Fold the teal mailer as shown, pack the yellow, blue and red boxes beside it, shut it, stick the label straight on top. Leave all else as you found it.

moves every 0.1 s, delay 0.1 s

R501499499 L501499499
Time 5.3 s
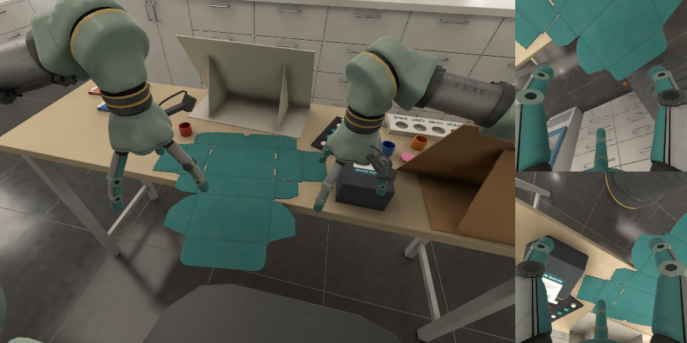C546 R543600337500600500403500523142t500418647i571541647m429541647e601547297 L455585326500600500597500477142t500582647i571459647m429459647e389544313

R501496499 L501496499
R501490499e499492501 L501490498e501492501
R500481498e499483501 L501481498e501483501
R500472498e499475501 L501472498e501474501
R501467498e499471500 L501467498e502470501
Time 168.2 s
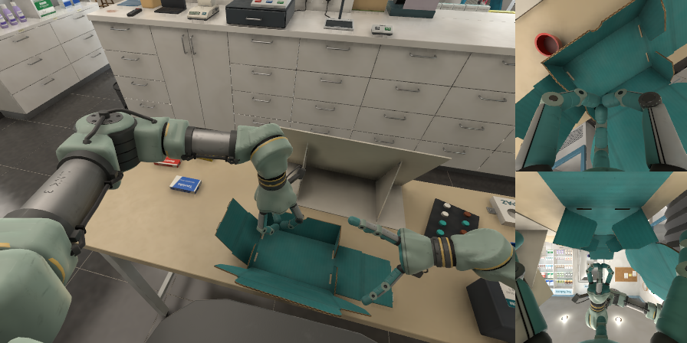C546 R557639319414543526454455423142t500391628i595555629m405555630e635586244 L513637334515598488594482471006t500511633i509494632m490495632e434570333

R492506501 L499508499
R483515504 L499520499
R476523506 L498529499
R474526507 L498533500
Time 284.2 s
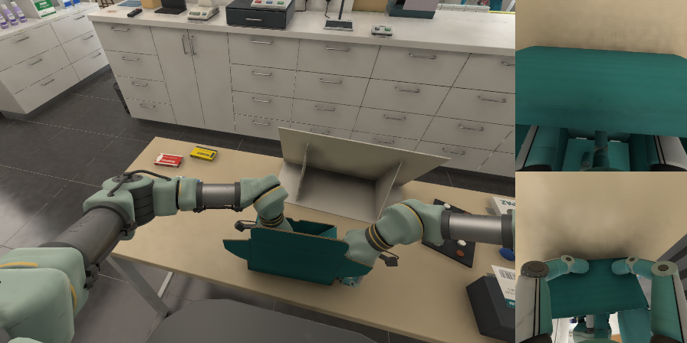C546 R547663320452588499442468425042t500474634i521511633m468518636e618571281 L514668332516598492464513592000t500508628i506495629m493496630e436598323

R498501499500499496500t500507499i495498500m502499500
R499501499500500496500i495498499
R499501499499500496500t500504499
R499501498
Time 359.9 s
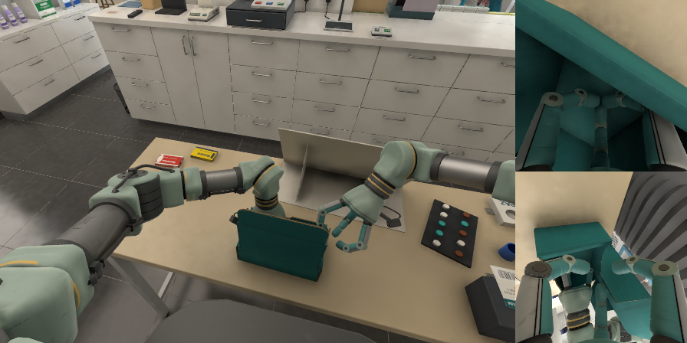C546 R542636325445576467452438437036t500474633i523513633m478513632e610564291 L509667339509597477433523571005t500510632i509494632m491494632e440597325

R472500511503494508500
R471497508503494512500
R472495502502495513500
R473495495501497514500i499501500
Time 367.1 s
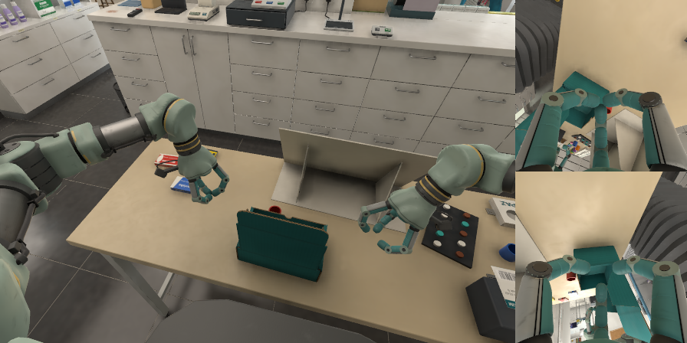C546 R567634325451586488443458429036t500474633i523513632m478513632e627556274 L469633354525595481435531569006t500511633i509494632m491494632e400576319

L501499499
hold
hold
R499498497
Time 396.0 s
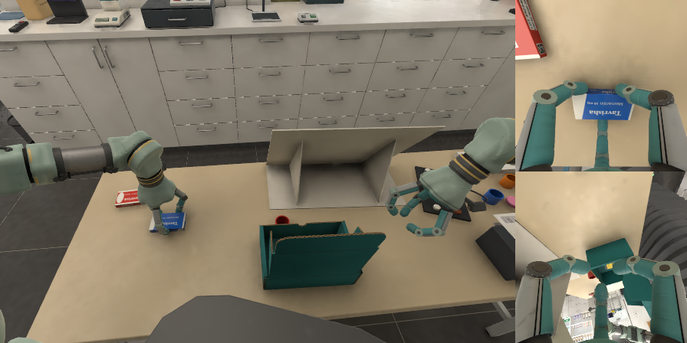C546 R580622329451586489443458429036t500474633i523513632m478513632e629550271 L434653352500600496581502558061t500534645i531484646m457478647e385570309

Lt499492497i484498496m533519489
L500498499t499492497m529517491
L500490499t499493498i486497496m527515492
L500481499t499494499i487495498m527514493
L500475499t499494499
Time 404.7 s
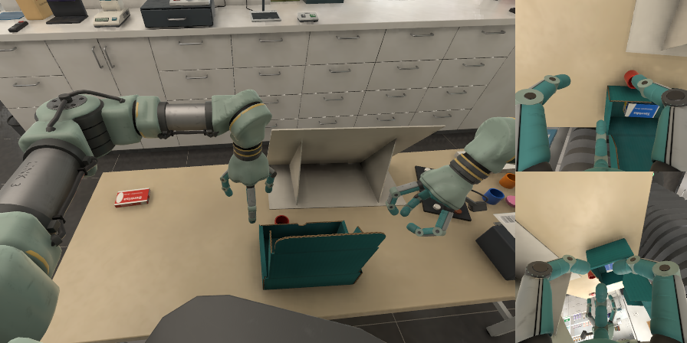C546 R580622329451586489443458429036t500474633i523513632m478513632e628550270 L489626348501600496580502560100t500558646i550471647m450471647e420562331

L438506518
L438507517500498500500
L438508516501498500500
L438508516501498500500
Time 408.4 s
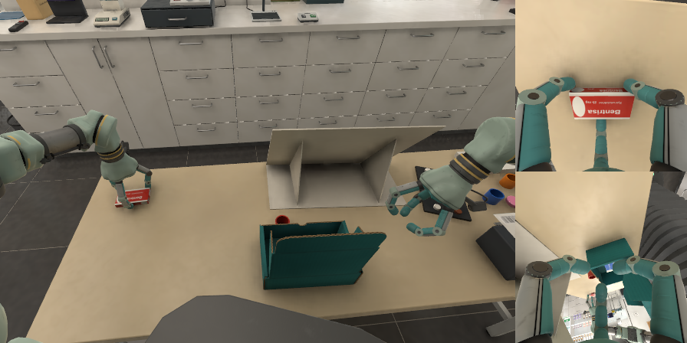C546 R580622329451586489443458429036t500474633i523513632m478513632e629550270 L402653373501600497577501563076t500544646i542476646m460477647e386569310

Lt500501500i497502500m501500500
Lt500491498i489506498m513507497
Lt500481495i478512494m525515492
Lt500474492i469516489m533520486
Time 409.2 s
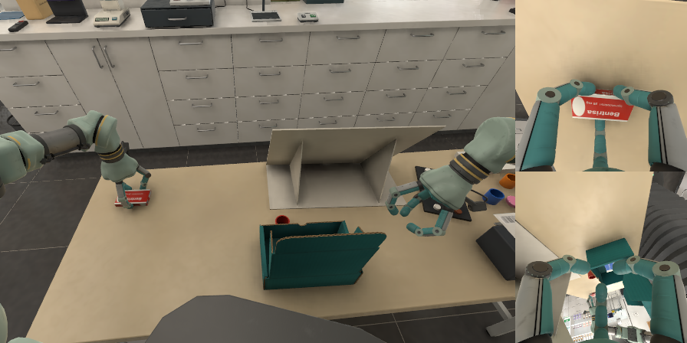C546 R580622329451586488443458429036t500474633i523513632m478513632e629550270 L402653373501600497577501563051t500528644i524495642m460475647e386569310

Lt499500500i498483502m518520494
Lt499503501i502485502m516516496
Lt500505501i505488502m515511497
Li502491501m517509497
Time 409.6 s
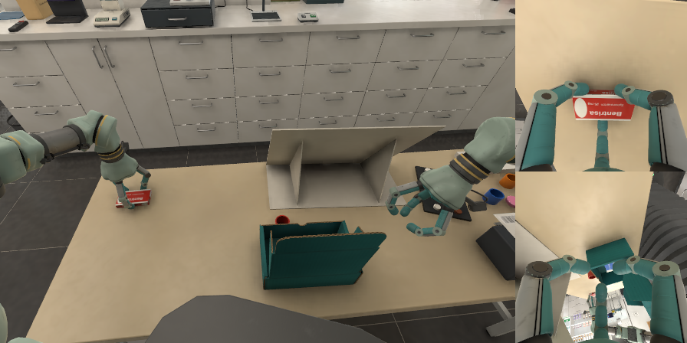C546 R580622329451586489443458429036t500474633i523513632m478513632e629550270 L402653373501600497577501563060t500532645i530485645m456479647e386569310

Lt499497499i494493499m524513494
Lt499490497i484498496m533518489
Lt499486496i478502494m538521486
L500494499t499487496i479501494m533519489
L500485499t499489496i481500495m532517490
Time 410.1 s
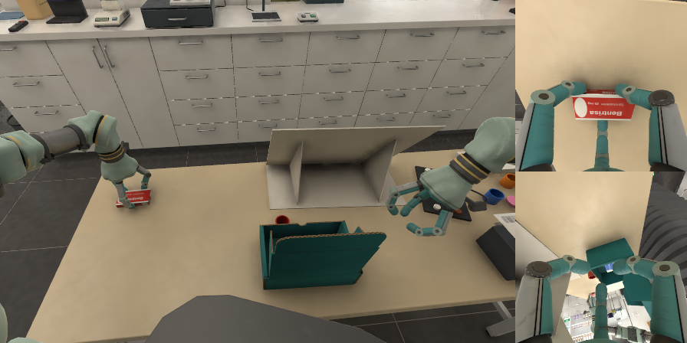C546 R580622329451586488443458429036t500474633i523513632m478513632e629550270 L402653373501600497577501563058t500531645i528485645m458478647e386569310

L500477499t499491497i486496497m530517491
L500473498t499495499i491492499m527516493
L512476494t499497499i493492499m525515493
L532482487499501500500t499497499i494492499m524514494
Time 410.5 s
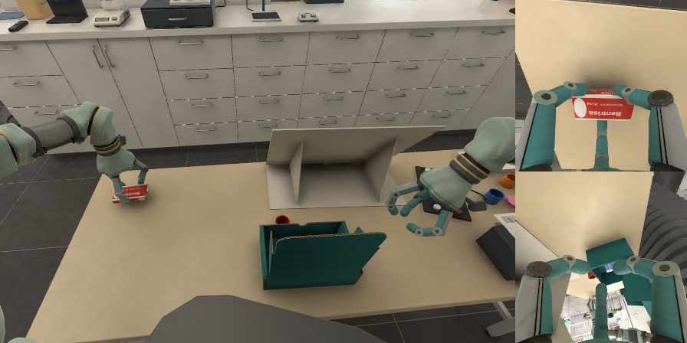C546 R580622329451586488443458429036t500474633i523513632m478513632e629550270 L403645373501600497577501563058t500531645i527485645m457478647e384565309

L551487482t499498500i495493500m522514495
L560488479500502501500t499497500
L562487480t499496499i492494499m524514494
L562486480500501500500
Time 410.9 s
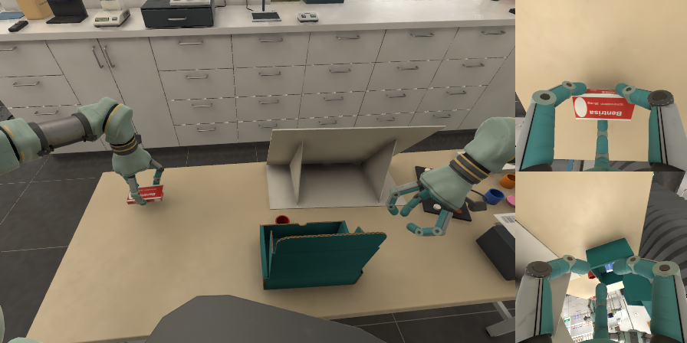C546 R580622329451586488443458429036t500474633i523513632m478513632e629550270 L422641367500600497579502562060t500532646i529483646m457478647e385564310

L562487481t499496499i493495499m523512495
L561487482499501499500t499497499m522512495
L562486482t499498499i494495499
L561486483500502500500t499498499m521512495
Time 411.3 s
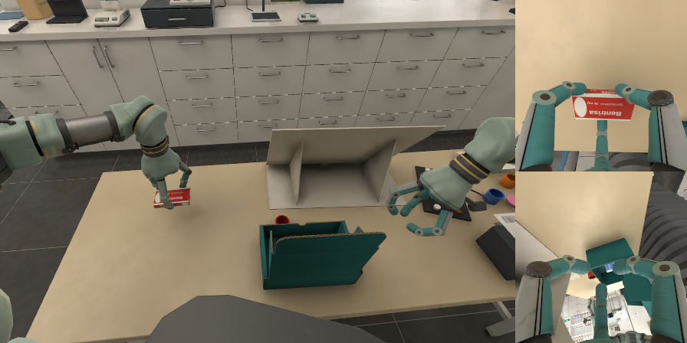C546 R580622329451586488443458429036t500474633i523513632m478513632e629550270 L444636361501600496579502561060t500532645i529483646m457478647e392563316

L562486482t499498499
L561486482t499496499i491495498m524513494
L561486482t499494498i489496497m526514493
L561486482500501499500t499494499i488496497m527514493
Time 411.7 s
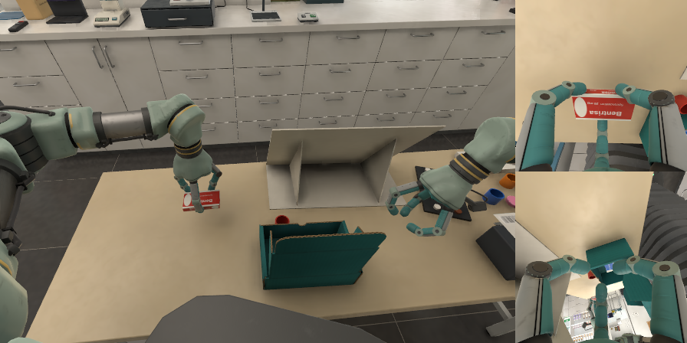C546 R580622329451586488443458429036t500474633i523513632m478513632e629550270 L466632355500600497580502560060t500532645i529484645m457478647e404563324

L561487481t499494499i488495498
L560488481500502500500t499495499
L560489479
L560489478500502500500t499497499i491495498m525513494
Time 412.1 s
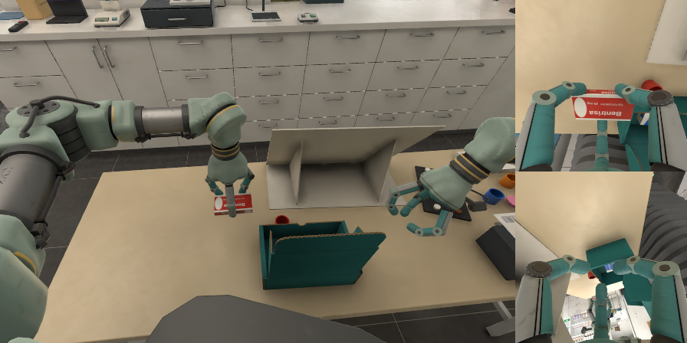C546 R580622329451586488443458429036t500474633i523513632m478513632e629550270 L488628348500600497581502558060t500532645i529483646m457478647e420563331

L559490476t499498499i492495498m524512494
L558492475500501499500t499498499i493495499m523511495
L557495472500501499500t499498499
L555497468t499497499i491495498m524513494
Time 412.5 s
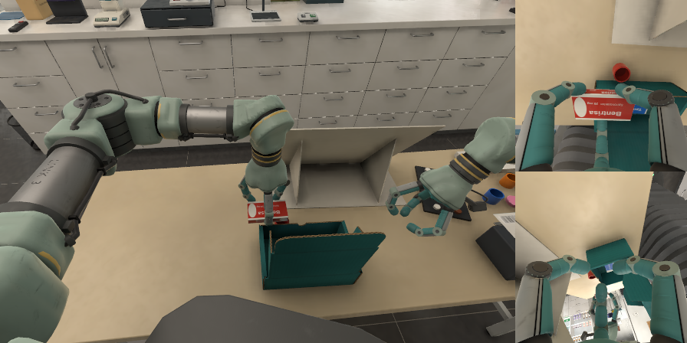C546 R580622329451586488443458429036t500474633i523513632m478513632e628550270 L509625340500600497582502557060t500532645i530483646m457477647e439563334

L552502463500502500500t499496499i489496498m526514494
L546507458500502500500t499495499i488496497m526514493
L534509463500502500500t499495499m527514493
L518505477t499496499
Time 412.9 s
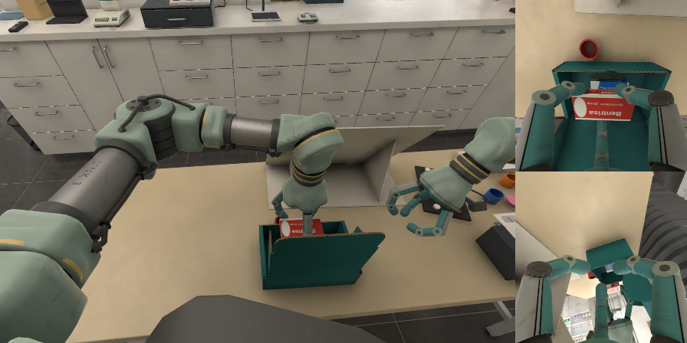C546 R580622329451586489443458429036t500474633i523513632m478513632e628550270 L526627326500600496583502556060t500532645i529483645m457477647e456565334

L505501491t499496499i489495498m526513493
Lt499497499i490495498
Lt499497499i491495498m525513494
Lt499497499m525512494
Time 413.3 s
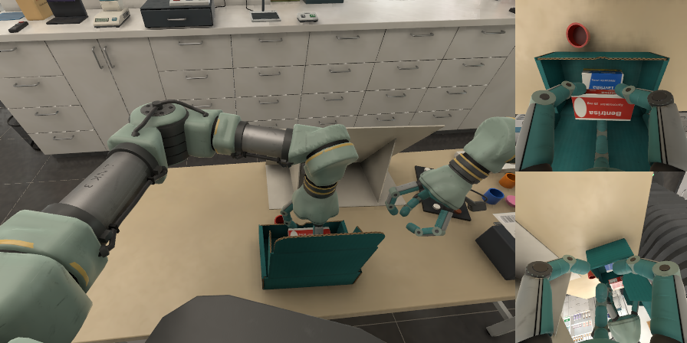C546 R580622329451586489443458429036t500474633i523513632m478513632e628550270 L528628324500600496583502555060t500532645i529483645m457477647e458566334

L499506499t499497499
L500518499t499497499
L499529499t499496499i489496498m526513493e500523496
L498534500t499496499m526514493e501526495
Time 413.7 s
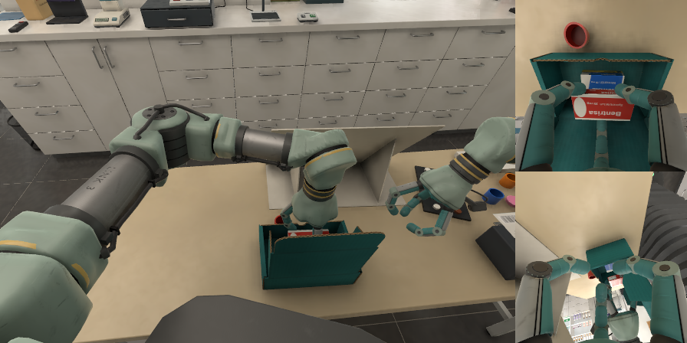C546 R580622329451586489443458429036t500474633i523513632m478513632e628550270 L528633324500600496583502555060t500532645i530483645m458477647e458570333

L498530500t499496499e499523495
L498521499t499496499e501517496
L499513499t499497499
L499509499
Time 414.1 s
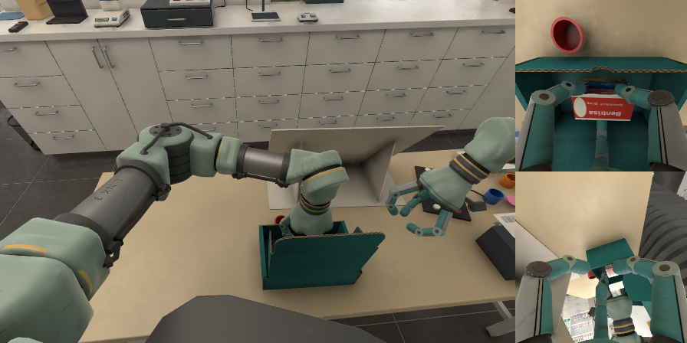C546 R580622329451586489443458429036t500474633i523513632m478513632e628550270 L528642324500600496583502555060t500532645i529483645m458477647e458577332

L499507499
hold
hold
hold
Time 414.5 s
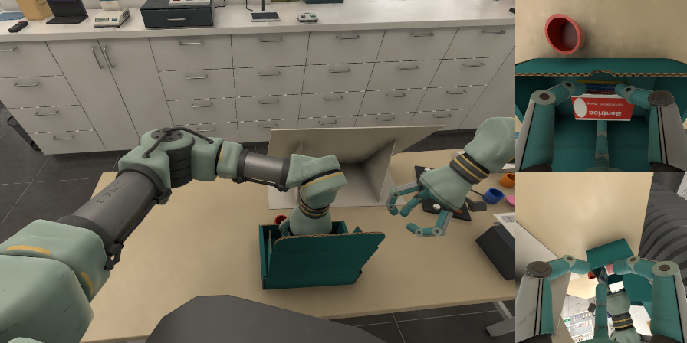C546 R580622329451586489443458429036t500474633i523513632m478513632e628550270 L528644324500600496583502555060t500532645i529483645m457477647e458578332

Lt500498500i495499500m514507498
Lt500499500i500500501m501500500
Lt500501500i501499500m499499500
Lt500503500i502498500m498499500
Lt500505500i503497500m498499500
Lt500513500i510493500m495497500
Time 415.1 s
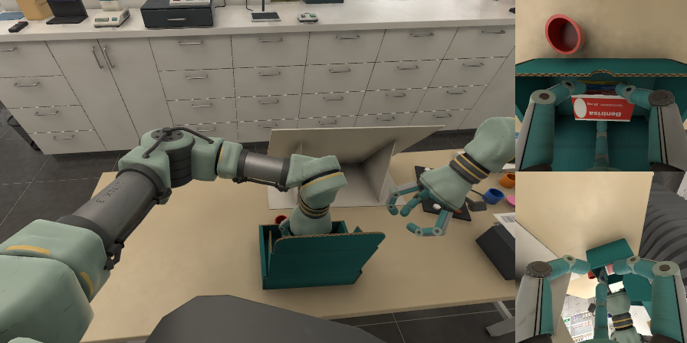C546 R580622329451586489443458429036t500474633i523513632m478513632e628550270 L528644324500600496583502555065t500534645i531483645m454475647e458578332

Lt500517501i514490501m491494500
Li511493501m494495500
Lm499498500
Lm504501499
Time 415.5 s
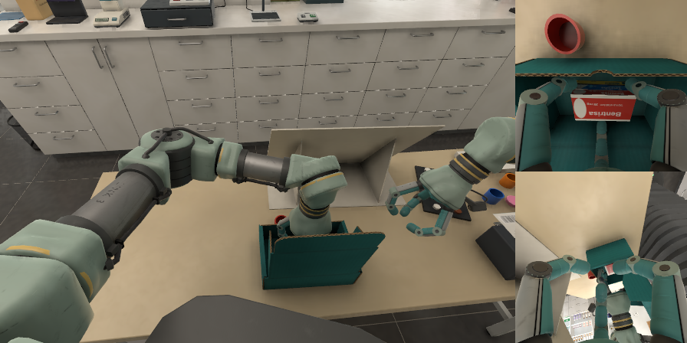C546 R580622329451586489443458429036t500474633i523513632m478513632e628550270 L528645324500600496583502555092t500551646i544474647m447470647e458578332

Lt500501500m506503500
Lm506503500
hold
Li501500500
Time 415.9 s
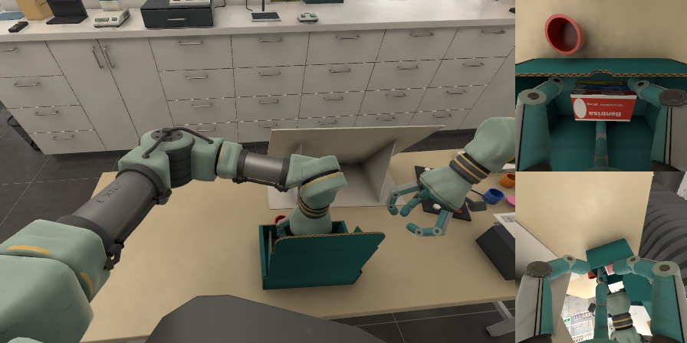C546 R580622329451586489443458429036t500474633i523513632m478513632e628550270 L528645324500600496583502555089t500552646i545474647m453473647e458578332

L499495499
L499489499
L499482499
L499477499
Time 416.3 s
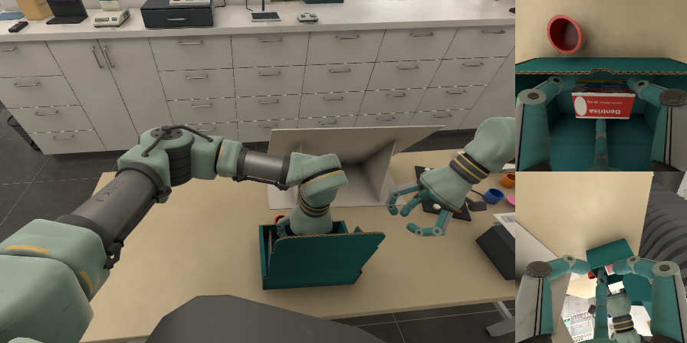C546 R580622329451586489443458429036t500474633i523513632m478513632e628550270 L528642324500600496583502555089t500552646i545474647m454474647e458576332

L499471499
L499463499
L499465499
L498477499
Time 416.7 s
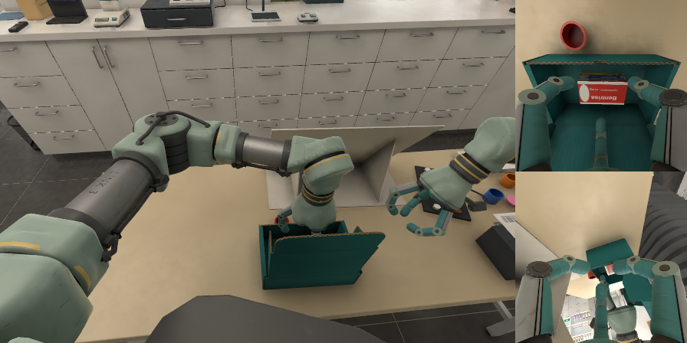C546 R580622329451586489443458429036t500474633i523513632m478513632e628550270 L528630324500600497583502555089t500552646i545474647m454474647e458568334

hold
hold
hold
R491504499496506502500t500496500i504502500m496502500 L486483507502506501500t500496500i496502500m503502500
R483509499493512504500 L474466514504513502500t500495500m504502500
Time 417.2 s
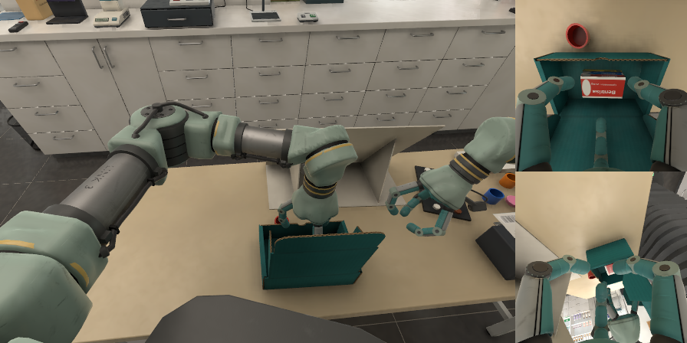C546 R580622329451586489443458430036t500474633i523513632m478513632e628550270 L528628324500600496583502555088t500552646i545474647m454474647e457566334

R477513499490516505500 L468450514506519503500t500495500i496502500m504502500
R476513499490517505500 L473444506506520504500t500495500i496502500m504502500
R476513499489517506500t500499500 L483440494507521504500t500495500i496502500m504503500
R477513499489517506500 L492439484507521504500t500495500i496502500m504503500
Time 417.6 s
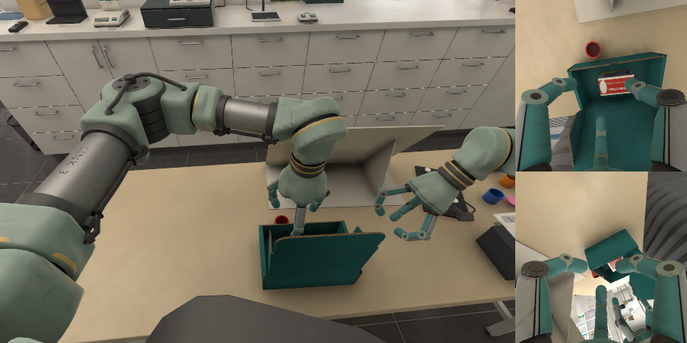C546 R573627329444582488434447447044t500470633i526515633m474515632e627556272 L518611328497600504593502536077t500545646i540477647m459476647e451548335

R477513499489517506500 L500441474507521504500t500495500i496503500m504503500e513453493
R477514499490517506500 L506444467506521504500t500495500i496503500m505502500e520454490
R477514499490517506500 L511449462506521504500t500495500i496503500m505502500e528457487
R477514500490517506500 L515455459507521504500t500495500i495502500m505503500
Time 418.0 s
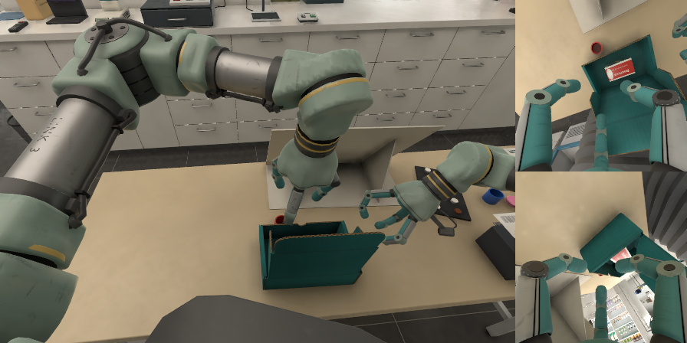C546 R564632329435576490429436470045t500470633i526515633m474515632e626562273 L519591320494599514599504510065t500539646i536480647m464479647e456530332

R476513499489516505500 L517464457507521504500t500495500i495502500m505503500
R478512499490516505500 L518473457507521504500t500495500i495502500m505503500
R484508499493511503500 L517485459506521504500t500496500i496503500m505503500
R492503499497506502500 L515498463506521504500t500496500i496503500m505503500
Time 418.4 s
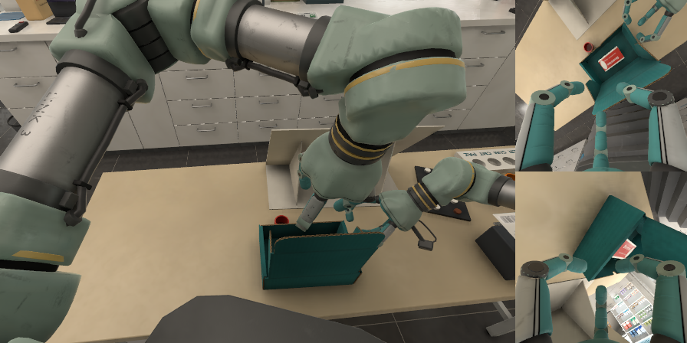C546 R556637329429570494430429493045t500470633i526515633m474515632e625567274 L525579305494597524598510484052t500533646i530482647m470483647e470518325

L511515470506521504500t500496500i496503500m505503500
L508526478506520503500t500496500i495502500m505503500
L503523487504514502500t500496500i495502500m505503500
Lt500496500i495502500m505503500
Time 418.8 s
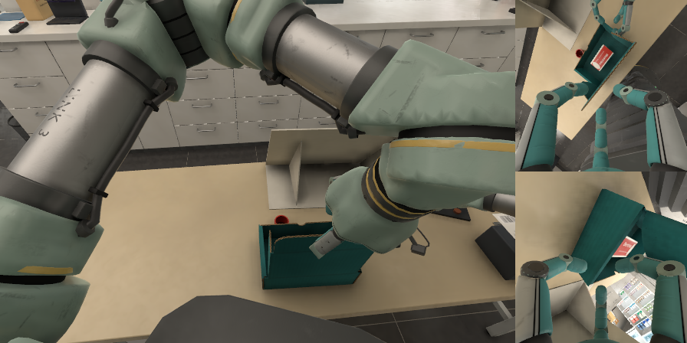C546 R555638330428569495431428496045t500470633i526515633m474515632e625567274 L530584296497594533591517461040t500528646i525485647m476486647e480518322

L498502498t500496500i496503500m505503500
Lt500496500i496503500m505503500
Lt500496500i496503500m505503500
Lt500496500i495503500m505503500
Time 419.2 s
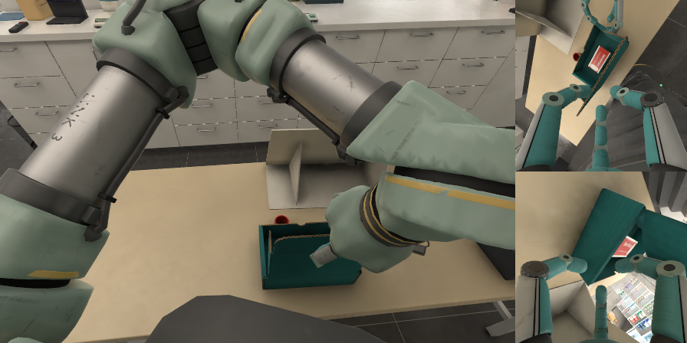C546 R555638329428569495431428496045t500470633i526515633m474515632e625567274 L530586295498594534589517458029t500523646i520488647m482489647e481519322

Lt500496501i495503500m505503500
Lt500496501i495503500m505503500
Lt500495500i495503500m505503500
Lt500494500i495503500m505503500
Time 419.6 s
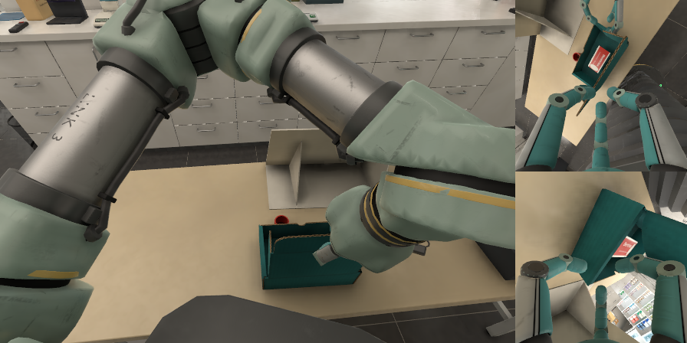C546 R555638329428569495431428496045t500470633i526515633m474515632e625567274 L530586295498594534589517458016t500518647i514492647m488493647e481519322

Lt500494500i495503500m505503500
Lt500494500i495503500m506503500
Lt500494499i495503499m505503499
Lt500494499i495503499
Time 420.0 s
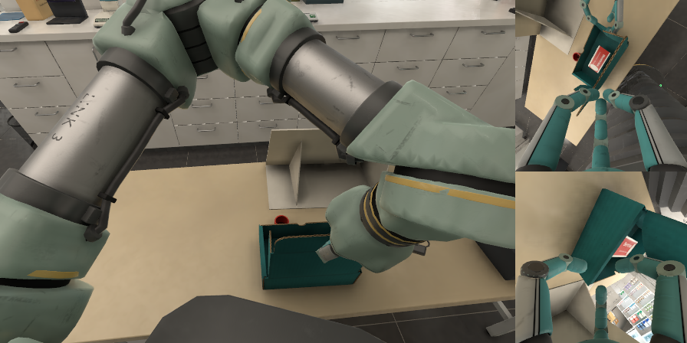C546 R555638329428569495431428496045t500470633i526515633m474515632e625567274 L530586295498594534589517458003t500510647i509495647m493496648e481519322

Lt500497499i496502498m504503498
Lt500496498i494503497m507504496
hold
Lt500496498
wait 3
R498498499
R497498499
hold
hold
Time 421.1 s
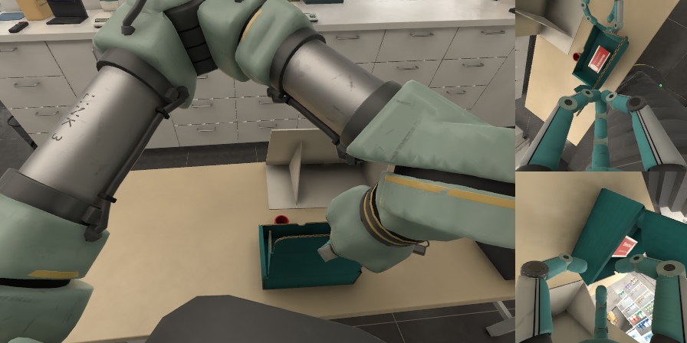C546 R555638329428569495431428496045t500470633i526515633m474515632e625567274 L530586295498594534589517458000t500508647i507496647m494497647e481519322

hold
R499501500 Lt500497498i495503497
R499504500500499500500
R499506499 Lm506503497
R498506499 Lm506503497
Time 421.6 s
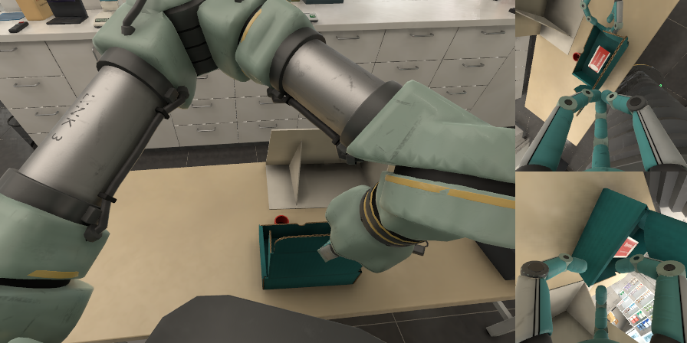C546 R555639330428569495431428495045t500470633i526515633m474515632e624568274 L530586295498594534589517458000t500508647i507497647m494497647e481519322

R498505499
R498503499
R499502499
R499503499 Li496502498
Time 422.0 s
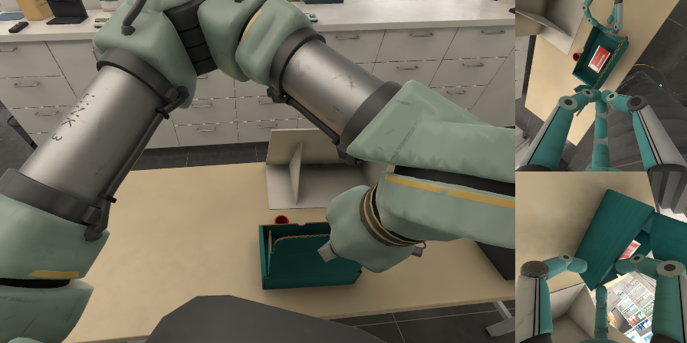C546 R555640330428569495431428495045t500470633i527516632m474516632e624569275 L530586295498594534589517458000t500508647i507497647m494497647e481519322

R498504499 L499501502
R498505499 L499503504500499500500
R497506498500499499500i499497501m499498501 L499504506
R497508498m499497501 L499503506
